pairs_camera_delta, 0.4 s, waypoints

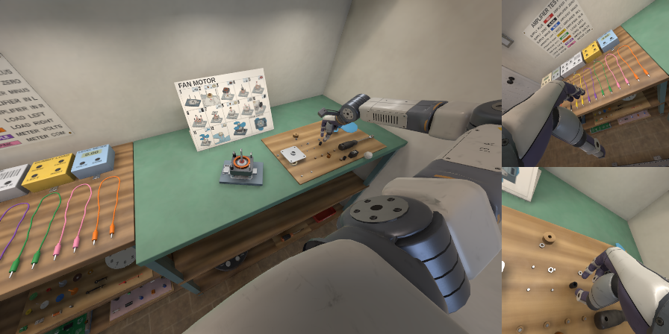R 339 -141 783, 0 69 72, -1 -72 69, 11, tips 15 28 124, 15 65 125, 7 43 74, -10 40 66, -21 39 60. L -518 191 131, 0 69 73, 59 59 -55, 96, tips 15 12 123, 21 -106 124, 4 -106 125, -13 -107 122, -28 -104 102. Base. Camera 531, 0 -69 -73

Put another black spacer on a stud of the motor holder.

R: position x=-3 y=+21 z=+25 rotation rx=+0.1 ry=+0.4 rz=+0.5 grip=+1 thumb thumb_x=+0 thumb_y=+1 thumb_z=+0 index index_x=+0 index_y=+0 index_z=+0 middle middle_x=+0 middle_y=+0 middle_z=+0 ring ring_x=+0 ring_y=+0 ring_z=-1 little little_x=+1 little_y=+0 little_z=+0 | L: position x=+0 y=+0 z=+0 | base forward=+0 left=+0 turn_left=+0.0
